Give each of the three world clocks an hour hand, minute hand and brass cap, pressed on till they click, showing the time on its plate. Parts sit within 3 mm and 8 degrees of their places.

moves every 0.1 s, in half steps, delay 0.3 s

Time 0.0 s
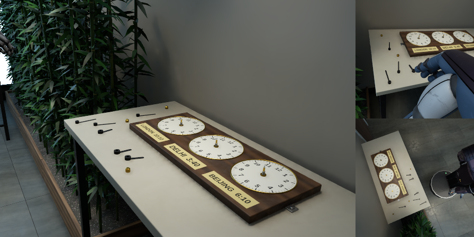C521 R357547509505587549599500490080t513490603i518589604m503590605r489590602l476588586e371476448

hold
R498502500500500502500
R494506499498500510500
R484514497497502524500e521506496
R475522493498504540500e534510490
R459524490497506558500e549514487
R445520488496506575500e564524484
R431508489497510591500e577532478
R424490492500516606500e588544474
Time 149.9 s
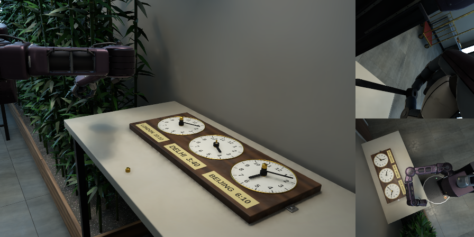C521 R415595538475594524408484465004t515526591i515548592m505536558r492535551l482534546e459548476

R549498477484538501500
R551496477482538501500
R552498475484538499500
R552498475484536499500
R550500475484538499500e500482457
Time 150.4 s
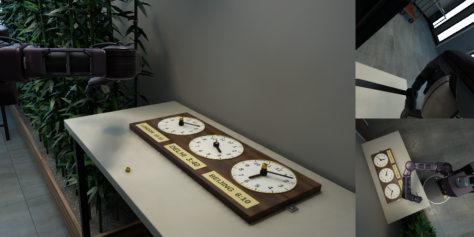C521 R429595531480596517402480500004t515526591i515548592m505536558r492535551l482534546e462546464

R549500477484538497500
R549498477487538495500t501502499
R549500477486538497500
R552498475486538497500
R551498477487538495500
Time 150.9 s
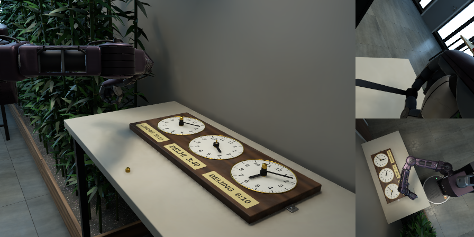C521 R442595525486599509408483535004t515526591i515548592m505536558r492535551l482534546e462542453

R551498477487538493500
R551500477487538493500e494484468
R552498475487538493500e493482470
R550498475489538492500e493480472
R549498477489538492500
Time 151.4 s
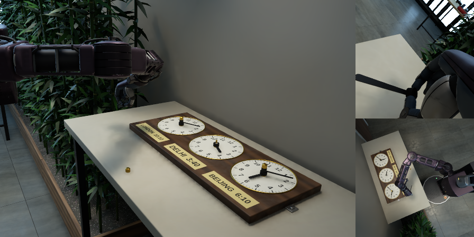C521 R456595518491600502424492565004t515526590i515548592m505536558r492535551l482534546e461540444

R551500477489538492500
R551500477489540492500
R552498475490540490500
R550498475490538488500
R549498477492538488500e493482484
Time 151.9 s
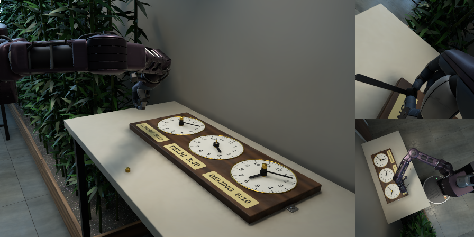C521 R470595512496600494450503587004t515526590i515548592m505536558r492535551l482534546e460536438

R551500477492538488500e494478491
R551498477492538488500e494482491
R549498477492538488500
R552498475492538486500
R552498475492538486500e498500491
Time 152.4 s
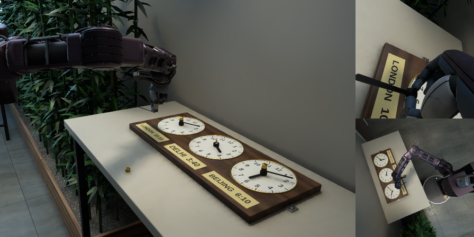C521 R484595505502599487483513598004t515526590i515548592m505536558r492535551l482534546e458532434

R551498477493538484500e500508492
R549500477493538484500e500512492
R552500475493538484500e500500500
R549498477495538485500e500496502
R551496477495538483500e502504502
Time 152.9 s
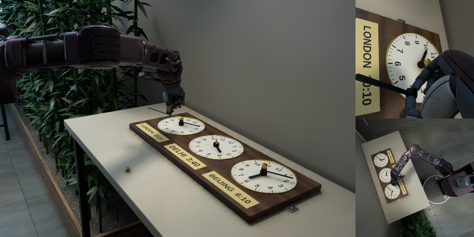C521 R498595499507598479519519596004t515526590i515548592m505536558r492535551l482534546e457531432

R551498477496536481500
R552500475496536481500
R551498477496536481500
R549498477496536481500t500503499i501496498m500500499e506514511
R549500477497536481500t500504499l500500499
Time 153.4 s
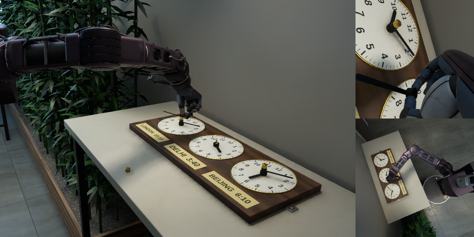C521 R511595492512595472551518584004t515526590i515548592m505536558r492535551l482534546e457532432

R550506475498536479500i501495498m500501498r500500499
R549514477498534479500t500505499r500500498l500501499
R547524478498532479500m500501498l500501499
R540532481499528484500t500505498r500501499
R529534485499522485500r500501499l500500499
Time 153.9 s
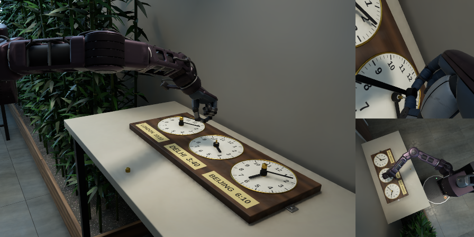C521 R525596486517592464578510562004t515526590i516548592m505537556r492535550l482534546e459534436

R518528491498514489500t500504499
R507518497499506494500t500503499i500496498
R500508498t500502499i500497498m500499501r500499501l501500501
Rt500503499m500499502
R498498500500500500500r500499502
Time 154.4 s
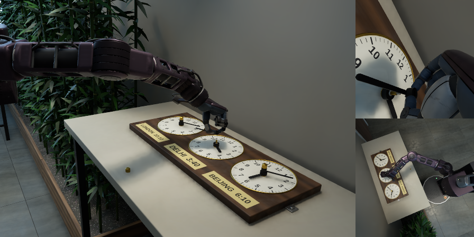C521 R534603482520589460589501546004t515526591i515548592m505538555r492536548l482535544e461540442

Rl500499501
hold
R495498503500496500500
R495502503500488500500
R495506503500482500500
R496510501500484500500
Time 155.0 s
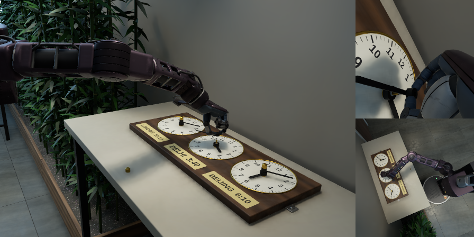C521 R534604481520589460589500546004t515526591i515548592m505537556r492534550l482534546e461541442

R496510501500488500500
R498510502
R498510500
R498510500
R496510499
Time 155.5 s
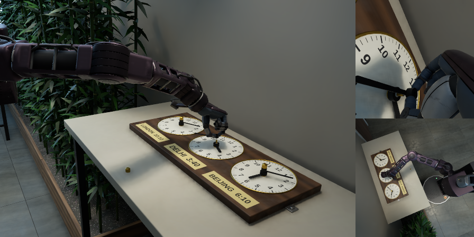C521 R534606482525589462583500556004t515526591i515548592m505537556r492534551l482533546e460541440

R496508501e503502507
R498506502e501496506
R498502502e501498504
hold
hold
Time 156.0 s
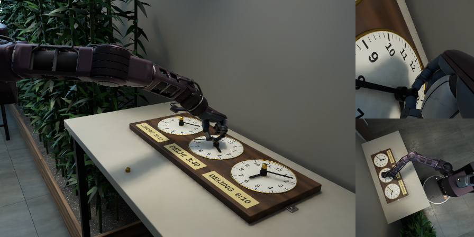C521 R534609482525589462583500556004t515526591i515548592m505537556r492534551l482533546e461543441

hold
Rt500502499i500498499
Rt500501500i500499500
R498500502t500498500i500502500
Rt500497500i500503500
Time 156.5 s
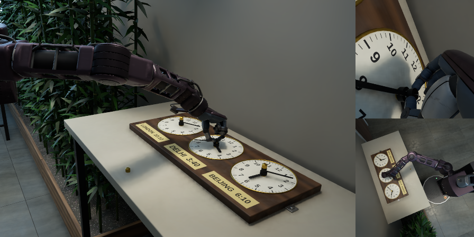C521 R534610482525589463583500556004t514526591i515548592m505537556r492534551l482533546e461542441

hold
Rt500499500i499503500
R496496499t500502500m500500503r500500502l500500501
R494494497m500500504r500499503
R494492497504500501500m500500504l500500501
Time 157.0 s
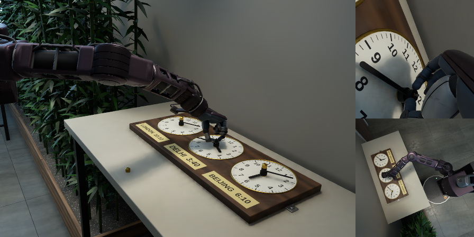C521 R534610482525589463583500556008t514523591i515551592m505537557r492534551l482533546e461543441

R496488497513500507500m500500503l500500501
R498488498522500512500r500500502l500500501
R501490496526500513500l501499503
R499496496528498513500
R499496496528498513500
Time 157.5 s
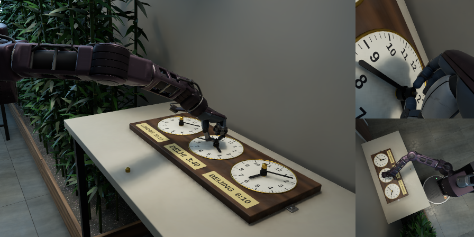C521 R533609482524591466583500556007t514525591i515553592m506536561r492533553l482533547e460542439

R498498498522498510500
R500498500513500507500
hold
hold
hold
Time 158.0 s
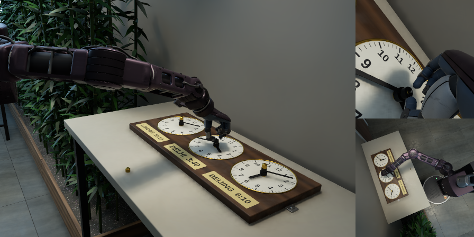C521 R533608481513598487582497557007t514525591i515553592m506536562r492534555l483532550e459544434

R496498499t500503500i500496500
Rt501504500i501495500
Rt500504500
Rt500503500
Rt500500499i500497499
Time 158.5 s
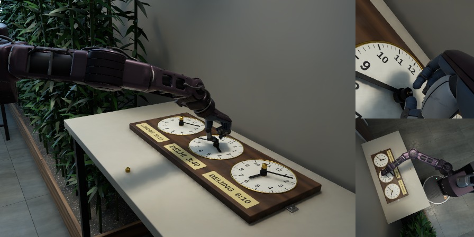C521 R534608481511599490582496556005t514527591i515551592m506536562r492534555l483532550e459544434

Rt500501500i500500499
R496498501
R496500499i500501500
R496504499
R496508499500498500500
R498506502500492500500
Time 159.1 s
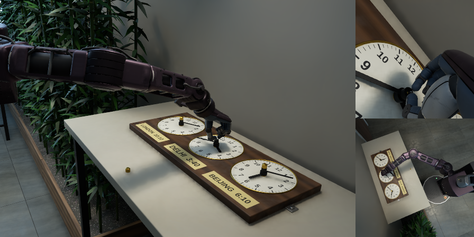C521 R534608481512599490582496556000t515530591i516548591m506536562r492534555l483532550e459544434

R498506502500486500500
R498506502500484500500
R498504502500482500500i500500501
R498504502500482500500
R498504502498484500500
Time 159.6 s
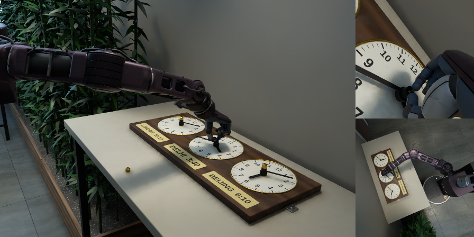C521 R533609481512599491579496561000t514531590i516548591m506537562r492534555l483532550e459545434

R498504502498490500500i499500501
hold
R498504502500498500500
hold
hold
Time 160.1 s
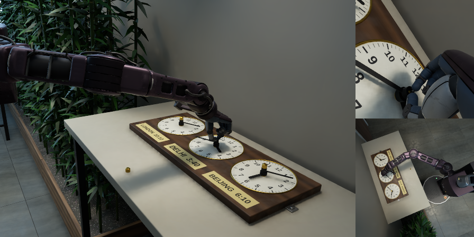C521 R534609482514599492571496570000t514531590i515548591m506537562r492534555l483532550e459547433

Ri499501502
R498506500500496500500
R496506499500488500500
R496510499498484502500
R498514500i499502502
R498516502
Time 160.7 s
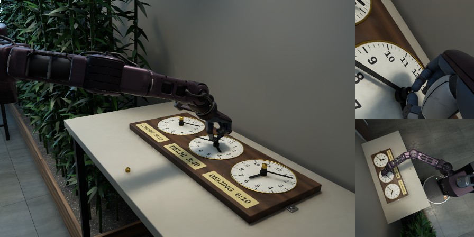C521 R534609482514599493570495571000t514530590i515547592m506537562r492534555l483532550e459547433

R496516499498498500500i499502502
Rt501499501
R498516500i499502502
Ri499502502
hold
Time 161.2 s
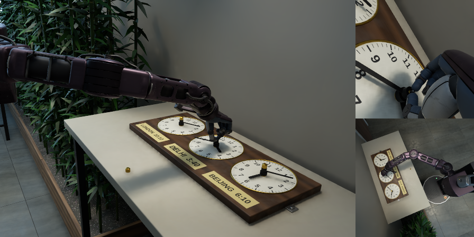C521 R534609482515599494565495576000t514531590i515548591m506537562r492534555l483532550e459549433

R498516502t500503501i500497502
R498520502i500496501
R498524502t500504501
R496530499t500501501i500496501
R496534499t500498501
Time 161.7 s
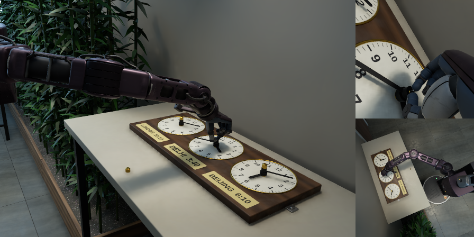C521 R534609482515599494565495576000t515531590i515548591m506537562r492534555l483532550e459549433

hold
hold
Rt500498501
Rt501500500i500500501
Rt501502500i500499500m500500498r500500498l500500498
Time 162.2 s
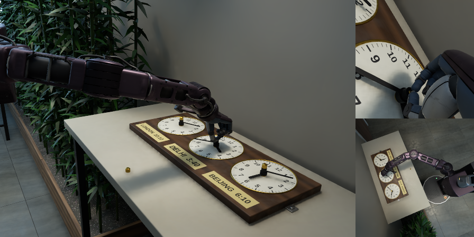C521 R534609482516599494565494576000t514532589i516546590m506537562r492534555l483532550e459550434

R492526499t501501501i500500501l500500499
R494518499t500496502i499504502m500500499r500500499
R492502499t500490502i499509502m500500502r500500501l500500501
R487480495t500488503i498511502e497480483
R471456490498496498500t500489503i498511503r500500501
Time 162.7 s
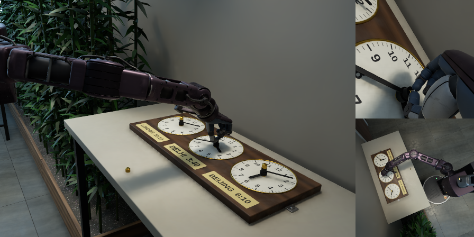C521 R534610482515599494565494576000t514532588i516547589m506537560r492534554l482532549e459550434

R452436483497494495500t500496501i499505501
R430438472495492493500i500501500
R409450464493490493500i500499500
R396468458494488491500
R391482455492488490500
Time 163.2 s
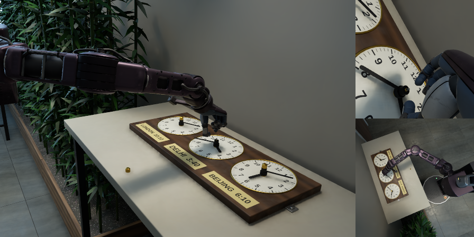C521 R529603480516598493563496578015t514520591i514559592m506537562r492533555l482532550e456544426

R389492454492488490500
R389498454492488490500
R389502454491486492500
R389504454489486492500
R392510457489488492500e407536442
